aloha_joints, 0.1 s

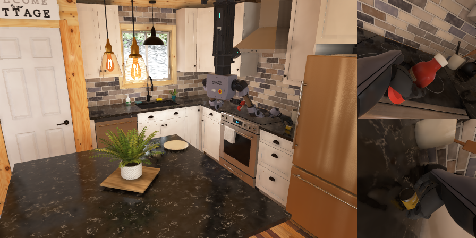R joints 20 17 62 -32 -55 15, 546 -552 44, -20 -61 -77, 95 -31 -1, 62, tips 15 7 125, 24 85 126, 5 84 125, -14 84 122, -36 83 110. L joints 19 -2 94 45 -68 21, 599 83 168, 0 -84 -54, -100 0 0, 47, tips 16 -14 124, 23 -76 125, 5 -76 125, -13 -77 122, -34 -77 109. Torso joints 621. Base. Camera -2256 -1605 960, 67 68 -29, 71 -71 -1
[0.333, -0.033, 1.645, 0.780, -1.183, 0.369, 0.49, 0.016, -0.014, 0.124, 0.023, -0.076, 0.125, 0.005, -0.076, 0.125, -0.013, -0.077, 0.122, -0.034, -0.077, 0.109, 0.356, 0.288, 1.074, -0.564, -0.963, 0.256, 0.65, 0.015, 0.007, 0.125, 0.024, 0.085, 0.126, 0.005, 0.084, 0.125, -0.014, 0.084, 0.122, -0.036, 0.083, 0.110, 0.621, 0.000, 0.000, 0.000]

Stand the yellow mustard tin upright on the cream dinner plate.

[0.335, -0.033, 1.645, 0.779, -1.185, 0.370, 0.33, 0.018, -0.047, 0.116, 0.023, -0.060, 0.122, 0.005, -0.066, 0.122, -0.014, -0.073, 0.121, -0.039, -0.074, 0.109, 0.363, 0.285, 1.008, -0.590, -0.910, 0.296, 0.55, 0.015, 0.014, 0.125, 0.024, 0.081, 0.126, 0.005, 0.079, 0.125, -0.014, 0.079, 0.122, -0.035, 0.080, 0.110, 0.621, 0.000, 0.000, 0.000]
